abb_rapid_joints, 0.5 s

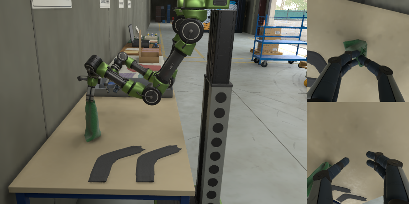R joints 13 8 111 40 -89 135, 547 -233 1008, 8 13 -99, -72 -68 -15, 40, tips 0 -29 145, 12 28 146, -12 28 147. L joints -6 23 99 39 -99 112, 620 95 1053, 19 -1 -98, 8 -100 2, 0, tips 0 9 144, 12 -4 147, -12 -3 146. Torso joints 713. Base. Camera 251 1595 1556, 0 -95 -32, -100 -1 2
T_ROB_R: MoveAbsJ [12.7,7.7,111.1,39.7,-88.6,134.9], vmax, fine, tool0;
T_ROB_R: g_MoveTo 40.5;
T_ROB_R: Set_thumb [0.0,-29.5,145.3];
T_ROB_R: Set_index [11.5,28.1,146.4];
T_ROB_R: Set_middle [-11.5,28.1,146.7];
T_ROB_L: MoveAbsJ [-6.3,22.9,98.7,38.9,-99.1,111.6], vmax, fine, tool0;
T_ROB_L: g_MoveTo 0.0;
T_ROB_L: Set_thumb [0.0,8.8,143.9];
T_ROB_L: Set_index [11.5,-3.9,146.8];
T_ROB_L: Set_middle [-11.5,-3.4,146.0];
Set_torso [712.8];
Set_base [0.0,0.0,0.0];

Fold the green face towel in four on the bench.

T_ROB_R: MoveAbsJ [8.3,5.3,110.6,36.8,-86.0,134.4], vmax, fine, tool0;
T_ROB_R: g_MoveTo 40.8;
T_ROB_R: Set_thumb [0.0,-30.4,145.2];
T_ROB_R: Set_index [11.5,28.1,147.0];
T_ROB_R: Set_middle [-11.5,27.9,147.0];
T_ROB_L: MoveAbsJ [-7.4,8.4,108.3,36.5,-89.5,111.2], vmax, fine, tool0;
T_ROB_L: g_MoveTo 0.2;
T_ROB_L: Set_thumb [0.0,-16.8,128.8];
T_ROB_L: Set_index [11.5,18.9,133.5];
T_ROB_L: Set_middle [-11.5,16.5,134.7];
Set_base [0.0,-0.1,0.0];
